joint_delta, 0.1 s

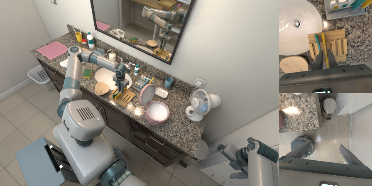R joints -15 129 14 96 127 -83 14, 509 -512 253, 0 0 -100, 0 -100 0, 128. L joints 110 60 -108 125 98 -84 77, 486 309 59, 0 0 -100, 24 -97 0, 20. Torso joints 621. Base. Camera 62 -258 984, 47 39 -80, 74 -67 10

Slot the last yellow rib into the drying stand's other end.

R500500500501500500500500 L484499482504474523503500 B500500500
